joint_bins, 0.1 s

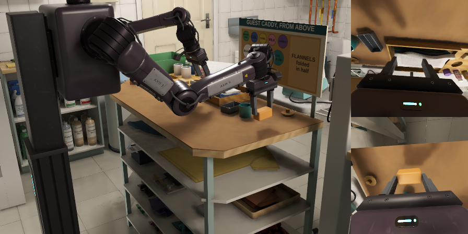R joints 43 -7 11 67 -42 -108 -56, 642 -177 76, 9 0 -100, -99 -5 -9, 66. L joints 75 39 -66 85 -84 -29 128, 627 202 134, 41 0 -91, 0 100 0, 69. Torso joints 749. Base. Camera -238 -1180 528, 43 84 -34, 88 -47 -4

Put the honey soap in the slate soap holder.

129 125 123 130 128 128 130 146 128 128 128 128 128 128 128 159 128 128 128 128
